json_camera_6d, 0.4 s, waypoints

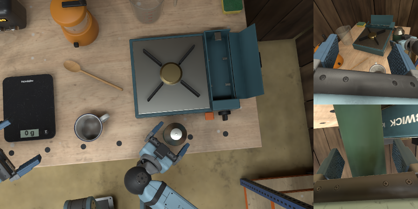R 46 102 938, 57 -64 52, -77 -64 7, 92. L -297 83 665, 84 -53 14, 48 83 28, 94. Camera 1030, 1 -12 -99
{"right": {"position": [0.046, 0.102, 0.938], "rotation": [-0.285, 0.438, 0.853, -0.769, -0.635, 0.069], "gripper": 0.092}, "left": {"position": [-0.297, 0.083, 0.665], "rotation": [0.263, 0.169, -0.950, 0.477, 0.833, 0.280], "gripper": 0.094}}

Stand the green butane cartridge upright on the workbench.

{"right": {"position": [0.030, 0.119, 0.926], "rotation": [-0.284, 0.438, 0.853, -0.769, -0.635, 0.070], "gripper": 0.092}, "left": {"position": [-0.297, 0.083, 0.665], "rotation": [0.263, 0.169, -0.950, 0.477, 0.833, 0.280], "gripper": 0.094}}
